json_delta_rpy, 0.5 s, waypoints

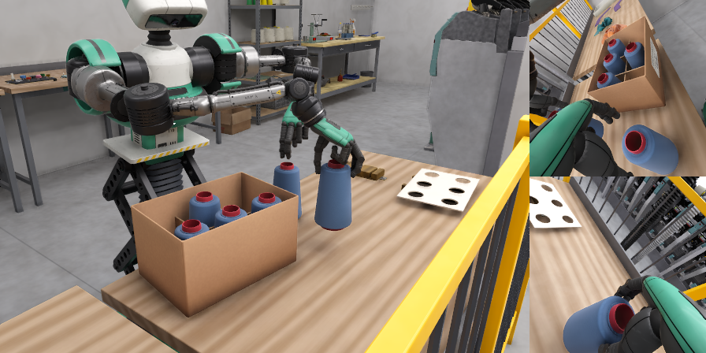R 587 137 224, 0 0 -100, 78 62 0, 67, tips 15 6 125, 24 88 125, 6 89 126, -10 41 57, -22 41 52. L 383 193 219, 0 0 -100, -48 88 0, 90, tips 15 6 124, 24 -99 126, 6 -99 125, -10 -40 66, -21 -39 60. Base. Camera 1183 -674 597, -67 64 -37, 69 72 0

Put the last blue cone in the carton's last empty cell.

{"right": {"position": {"x": -24.3, "y": -47.5, "z": 111.0}, "rotation": {"roll": 0.0, "pitch": -0.1, "yaw": 1.4}, "grip": 0.55, "thumb": {"thumb_x": 1.0, "thumb_y": 26.7, "thumb_z": -2.4}, "index": {"index_x": -1.2, "index_y": -14.4, "index_z": 0.1}, "middle": {"middle_x": -0.1, "middle_y": -14.5, "middle_z": -2.0}, "ring": {"ring_x": 0.0, "ring_y": 1.2, "ring_z": -1.1}, "little": {"little_x": 0.5, "little_y": -0.4, "little_z": 0.4}}, "left": {"position": {"x": 0.2, "y": -12.1, "z": -3.9}, "rotation": {"roll": -0.1, "pitch": -0.2, "yaw": 0.1}, "grip": 0.93, "thumb": {"thumb_x": 0.1, "thumb_y": -0.1, "thumb_z": 0.0}, "index": {"index_x": -0.1, "index_y": 0.0, "index_z": 0.0}, "middle": {"middle_x": 0.0, "middle_y": -0.2, "middle_z": 0.0}, "ring": {"ring_x": -0.1, "ring_y": 0.1, "ring_z": -0.1}, "little": {"little_x": -0.5, "little_y": -0.1, "little_z": -0.5}}, "base": {"forward": 0.0, "left": -0.1, "turn_left": 0.0}}
